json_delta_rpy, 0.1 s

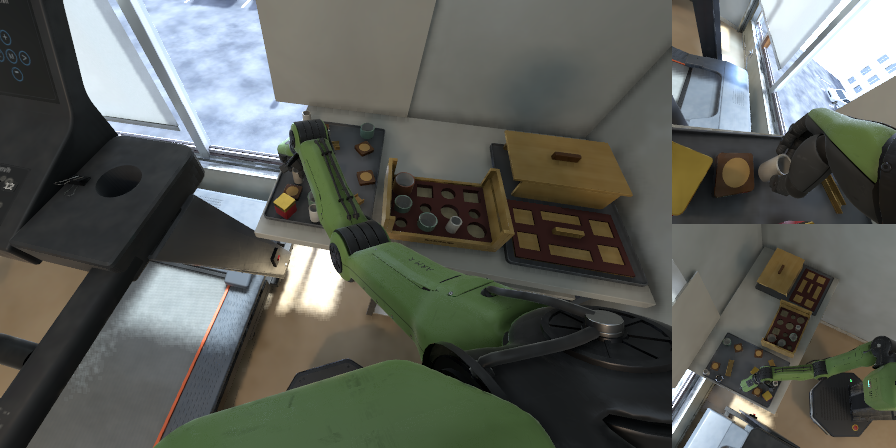R 702 -54 53, 7 -14 -99, 89 45 0, 28, tips 15 25 124, 24 68 125, 6 68 125, -10 40 66. Base. Camera 118 -18 650, 52 -14 -84, -26 -97 0

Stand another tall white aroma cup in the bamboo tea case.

{"arm": {"position": {"x": 0.1, "y": -0.4, "z": -0.4}, "grip": 0.22, "index": {"index_x": 0.0, "index_y": -1.2, "index_z": 0.0}, "middle": {"middle_x": 0.0, "middle_y": -1.4, "middle_z": 0.0}}}
